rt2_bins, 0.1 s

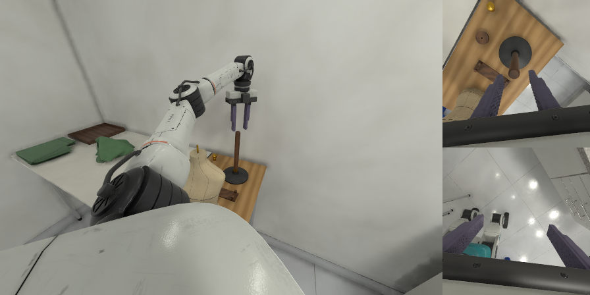R 346 -275 374, 0 0 -100, 0 -100 0, 128. L 405 669 297, 0 -1 -100, 100 1 0, 50. Base. Head 70 30. Camera 102 85 566, 29 81 -50, 94 -34 0

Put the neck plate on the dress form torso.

0 128 128 128 128 128 128 0 128 128 128 128 128 128 155 121 128 123 128 128
